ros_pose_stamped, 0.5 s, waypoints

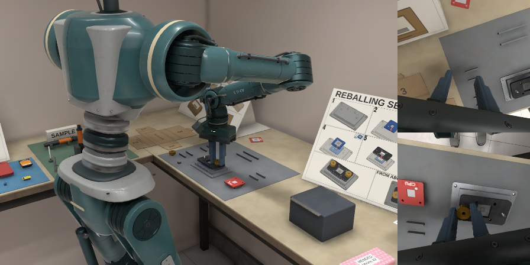R 349 -58 43, -1 -1 -100, -15 99 0, 23. L 502 115 115, 13 -13 -98, -69 -73 1, 40. Base. Camera -632 -934 638, 67 65 -35, 69 -72 -2
right_pose: {position: {x: 0.3492, y: -0.0581, z: 0.0430}, orientation: {x: 0.077, y: -0.997, z: 0.003, w: 0.003}}
right_gripper: {position: 0.0232}
left_pose: {position: {x: 0.5018, y: 0.1149, z: 0.1149}, orientation: {x: 0.925, y: -0.367, z: 0.086, w: 0.037}}
left_gripper: {position: 0.0403}
base: {forward: 0.0000, left: 0.0000, turn_left: 0.000}

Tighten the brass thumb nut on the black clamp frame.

right_pose: {position: {x: 0.3477, y: -0.0581, z: 0.0419}, orientation: {x: -0.450, y: -0.893, z: 0.006, w: 0.003}}
right_gripper: {position: 0.0183}
left_pose: {position: {x: 0.5015, y: 0.1149, z: 0.1152}, orientation: {x: 0.925, y: -0.367, z: 0.086, w: 0.037}}
